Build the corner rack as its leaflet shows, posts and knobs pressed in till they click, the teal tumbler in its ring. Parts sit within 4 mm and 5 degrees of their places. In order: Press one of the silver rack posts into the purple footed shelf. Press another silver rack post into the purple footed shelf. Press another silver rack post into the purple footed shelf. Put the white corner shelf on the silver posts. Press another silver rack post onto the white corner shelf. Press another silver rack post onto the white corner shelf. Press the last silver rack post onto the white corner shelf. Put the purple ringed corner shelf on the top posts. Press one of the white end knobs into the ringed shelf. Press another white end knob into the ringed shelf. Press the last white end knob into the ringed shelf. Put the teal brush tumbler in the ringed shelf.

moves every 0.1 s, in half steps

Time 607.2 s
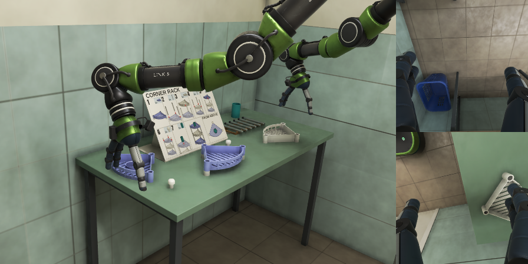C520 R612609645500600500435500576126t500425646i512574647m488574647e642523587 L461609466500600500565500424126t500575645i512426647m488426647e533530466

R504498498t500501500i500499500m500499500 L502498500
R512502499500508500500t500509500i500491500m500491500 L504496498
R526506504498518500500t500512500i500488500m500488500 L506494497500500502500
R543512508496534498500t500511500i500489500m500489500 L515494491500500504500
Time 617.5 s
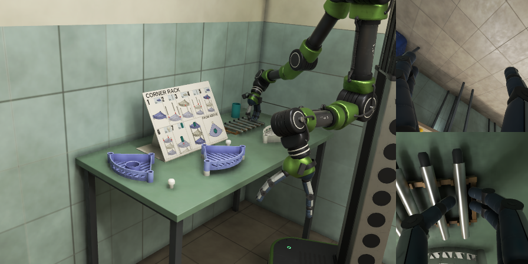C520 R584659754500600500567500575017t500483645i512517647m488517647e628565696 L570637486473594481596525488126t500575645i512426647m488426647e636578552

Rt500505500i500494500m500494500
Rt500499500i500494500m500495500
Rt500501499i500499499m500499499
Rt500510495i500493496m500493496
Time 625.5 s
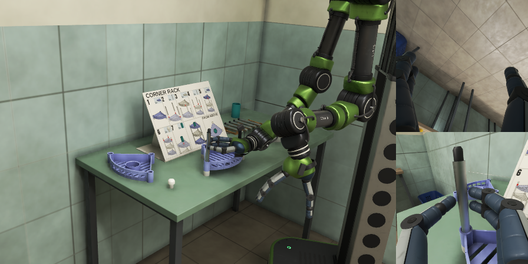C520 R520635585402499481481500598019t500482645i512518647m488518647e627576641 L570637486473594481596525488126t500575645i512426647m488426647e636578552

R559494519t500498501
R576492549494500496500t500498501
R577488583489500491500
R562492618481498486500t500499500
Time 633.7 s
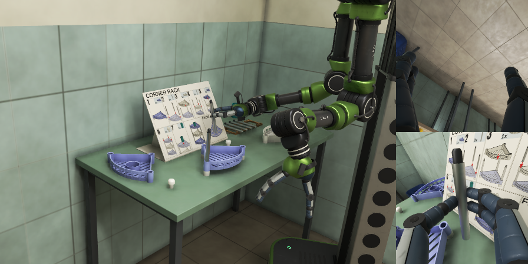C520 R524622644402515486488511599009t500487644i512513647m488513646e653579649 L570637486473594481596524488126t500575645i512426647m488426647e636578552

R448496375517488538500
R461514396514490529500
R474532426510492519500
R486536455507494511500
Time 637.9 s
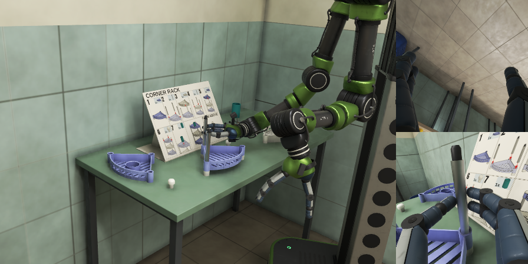C520 R517635626402497481481501598016t500483644i512516647m488516646e631578651 L570637486474595481596524488126t500575645i512426647m488426647e636578552

R504496500
R512496501
R536496507i500503500m500502500
R563494517t500499501i500502500
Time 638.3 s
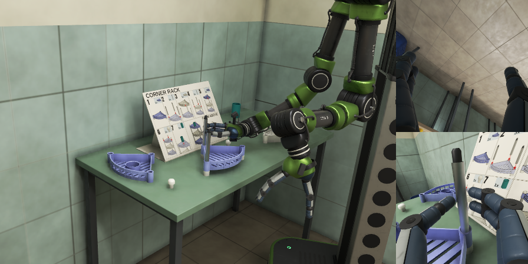C520 R519634627402497481481501598020t500481645i512518647m488518647e633578651 L570637486473594481596524488126t500575645i512426647m488426647e636578552

R583490541495502494500
R587486566489504485500t500499501m500501500
R578490597482506472500t500499500
R564498618477508462500
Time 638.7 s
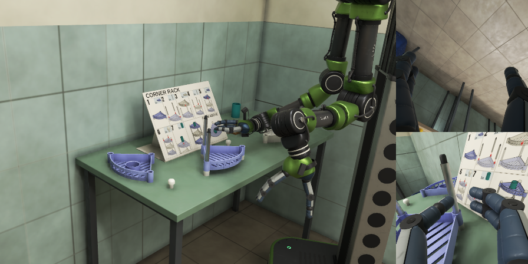C520 R532633638402505483483508598022t500480646i512519647m488519647e649579650 L570637486473594481596525488126t500575645i512426647m488426647e636578552

R551506633474512452500
R544512638474514448500
R542512642477514444500
R544510644479514442500
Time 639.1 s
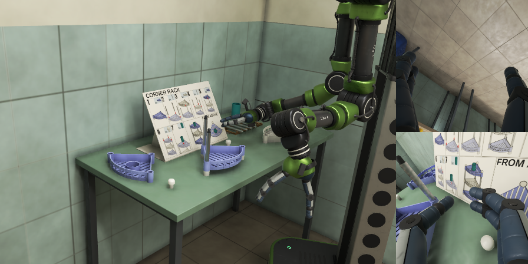C520 R539635659406530486494525597022t500479645i512519647m488519647e655579647 L570637486473594481596525488126t500575645i512426647m488426647e636578552

R546508646483516440500
R548506647485518441500
R548504645487522441500
R550502643489524441500
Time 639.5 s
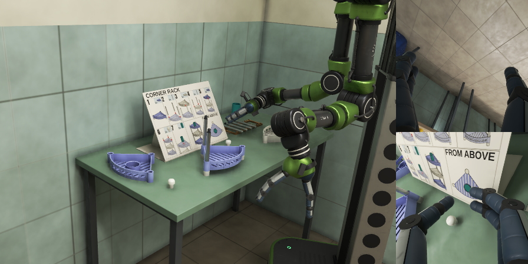C520 R547637681419557490511532594022t500479645i512519647m488519647e652579647 L570637486473594481596525488126t500575645i512426647m488426647e636578552

R550502639491526439500
R550500637491526439500
R549500635491528439500
R549500633493528441500
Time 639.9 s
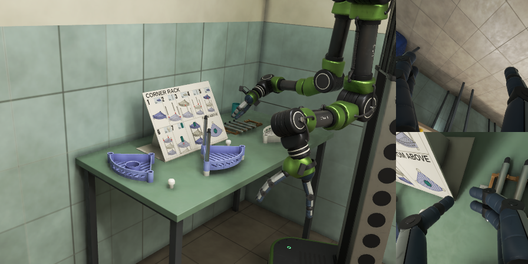C520 R555638702440580496534530589023t500479645i512519647m488519647e646579652 L570637486473594481596525488126t500575645i512426647m488426647e636578552

R547502630493528439500
R547504629495526439500
R548504625495526437500
R546506620495526437500
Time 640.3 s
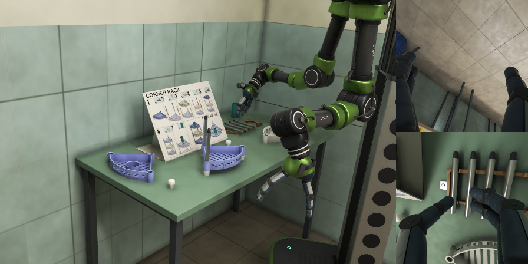C520 R563639722469595500555518582023t500479645i512519647m488519647e638578664 L570637486473594481596525488126t500575645i512426647m488426647e636578552

R545512610497524442500
R540520596498520448500
R532534571499514460500
R522542546500508472500
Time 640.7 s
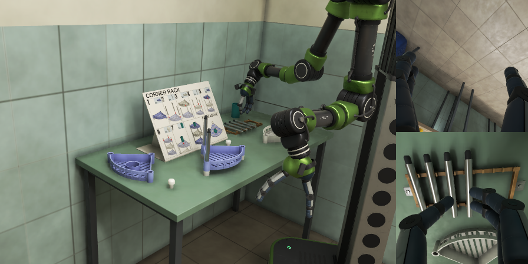C520 R570644737495600500566503575023t500479645i512519647m488519647e630573678 L570637486473594481596525488126t500575645i512426647m488426647e636578552

R514536523
hold
hold
hold
hold
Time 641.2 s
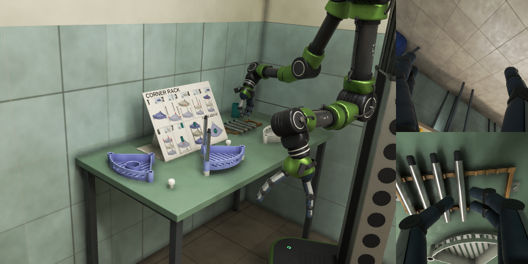C520 R571647739500600500567500575023t500479645i512519647m488519647e628572681 L570637486473594481596525488126t500575645i512426647m488426647e636578552

hold
hold
R500518498500502500500
R500538498
R500550496
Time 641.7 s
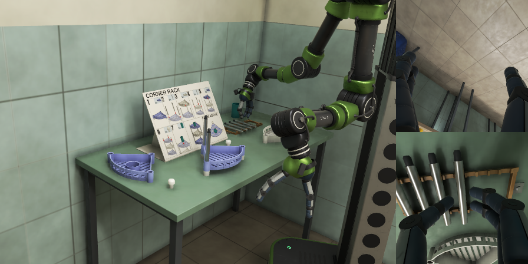C520 R571651739500600500567500574023t500479645i512519647m488519647e628571682 L570637486473594481596525488126t500575645i512426647m488426647e636578552

R500550498
R500544496
R500536496
R502524498
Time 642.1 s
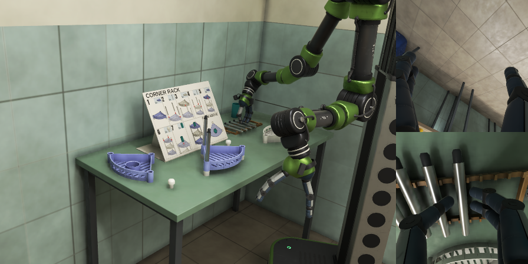C520 R571658739500600500567500574023t500479645i512519647m488519647e626570684 L570637486473594481596525488126t500575645i512426647m488426647e636578552

R502512498
hold
hold
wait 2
Rt500504500i500495500m500496500
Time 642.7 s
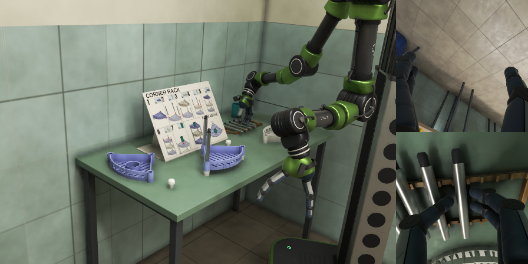C520 R571659739500600500567500574022t500479645i512519647m488519647e626570685 L570637486473594481596525488126t500575645i512426647m488426647e636578552

Rt500505500i500494500m500495500
Ri500494500m500495500
Rt500505500i500494500m500495500
Rt500505500i500499499m500495500
Rt500501500i500498499m500499500
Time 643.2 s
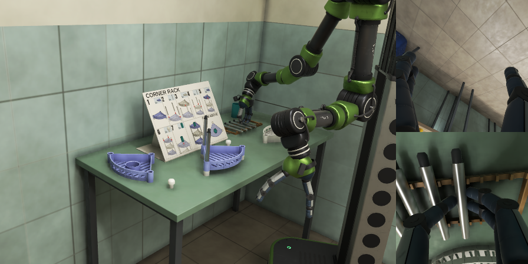C520 R571659739500600500567500574012t500484646i512514648m488514647e626570685 L570637486473594481596525488126t500575645i512426647m488426647e636578552

Rt500509496i500491496m500493497
Rt500518490i500483493m500485493
R500496500t500524487i500479491m500480491
R500484500m500481491
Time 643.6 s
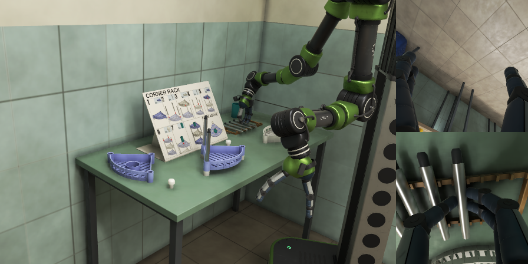C520 R571659739500600500567500574010t500486644i512513647m488513646e626570685 L570637486473594481596524488126t500575645i512426647m488426647e636578552

R500472500i500479491
R502472498
hold
hold
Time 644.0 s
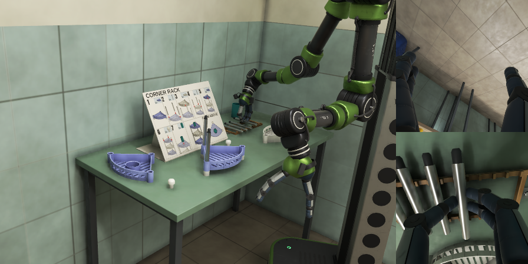C520 R571656739500600500567500574009t500487644i512513647m488513646e627571683 L570637486473594481596525488126t500575645i512426647m488426647e636578552

hold
hold
L502498498
R500488498e500490500 L502490498e500490500
R500472498e500474500 L502474498e500474500
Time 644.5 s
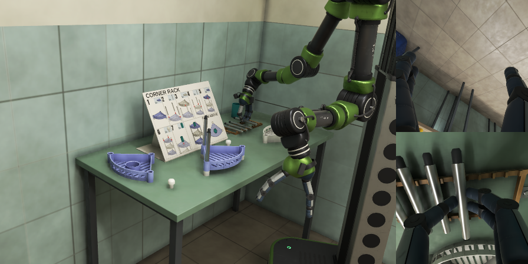C520 R571655739500600500567500574009t500487644i512513647m488513646e627571683 L570637486473594481596525488126t500575645i512426647m488426647e636578552

R500454498e500458500 L502458498e500458500
R502448498e498448502 L502450498e500448500
R502454498e498454502 L502456498e500454500
hold
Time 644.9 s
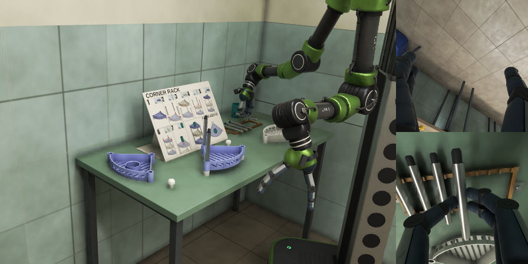C520 R571648739500600500567500574009t500487644i512513647m488513646e627564683 L570630486473594481596525488126t500575645i512426647m488426647e636571552

hold
hold
hold
R500492476499494510500
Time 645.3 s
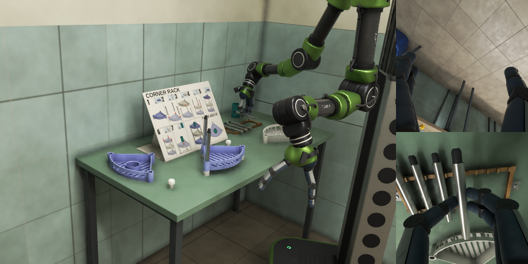C520 R571647739500600500567500574009t500487644i512513647m488513646e627562683 L570629486473594481596524488126t500575645i512426647m488426647e636569552

R498486452498486520500
R497478421497476534500
R494472403498470542500
R495470389496466548500
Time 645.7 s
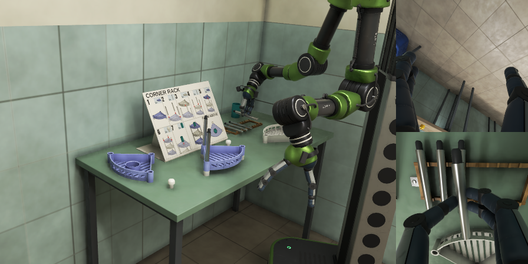C520 R569644727483599498557511582009t500487644i512513647m488513646e632566675 L570629486473594481596525488126t500575645i512426647m488426647e636569552

R494470383496464552500
R492470383495462554500
R490470383495464556500
R490472385495464556500
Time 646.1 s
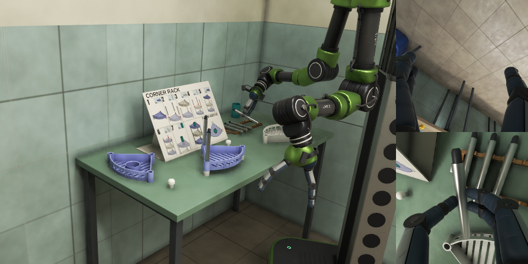C520 R567639709457590490534526590009t500487644i512513647m488513646e641570661 L570629486473594481596524488126t500575645i512426647m488426647e636569552

R488472385493464556500
R488472383495464556500
R488472383495466558500t500521490m500480491
R488472381495466558500
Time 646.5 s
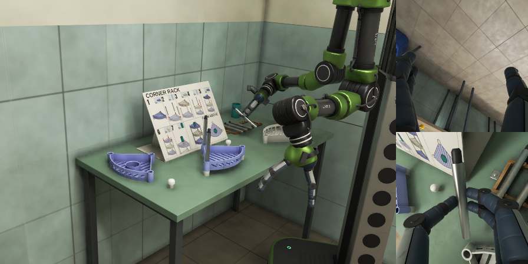C520 R564634690435573478507534594009t500486644i512513647m488513646e646570653 L570629486473594481596524488126t500575645i512426647m488426647e636569552

R490472381495466558500
R490472379495468556500
R490470379497468556500
R490470379499468556500
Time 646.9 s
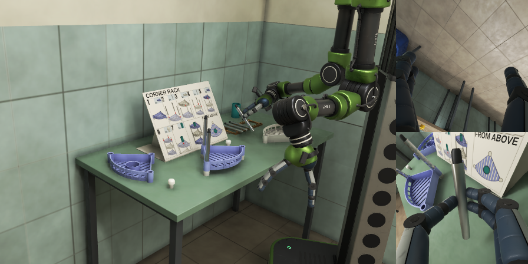C520 R562629671421550464480533592009t500486644i512513647m488513646e650570647 L570629486473594481596524488126t500575645i512426647m488426647e636569552

R488468381499468556500
R488468381501468556500
R488468381503468556500
R490470381503468556500
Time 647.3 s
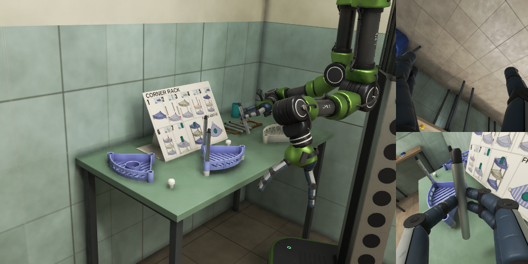C520 R559624652417526451456522587009t500486644i512513647m488513646e653570645 L570629486473594481596524488126t500575645i512426647m488426647e636569552

R492474383503468554500
R493488389504470551500
R494502401504472545500
R499524424505478535500
